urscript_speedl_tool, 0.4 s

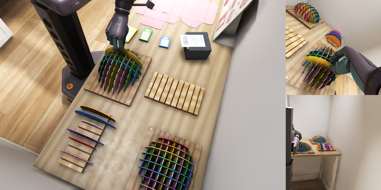R -76 619 532, -3 99 -11, -34 -11 -93, 6, tips 15 36 125, 24 57 125, 6 57 125, -10 39 64, -21 39 59. Base. Camera 754, 2 90 44, 100 -3 0

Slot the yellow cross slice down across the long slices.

speedl(in_tool([-0.024, -0.001, -0.022, -0.11, -0.02, 0.05]), a=5)
rq_move(240)
set_thumb([0.000, 0.000, 0.000])
set_index([0.000, 0.000, 0.000])
set_middle([0.000, 0.000, 0.000])
set_ring([0.000, 0.002, 0.004])
set_little([0.000, 0.000, 0.000])
set_base([0.000, 0.000, 0.000])
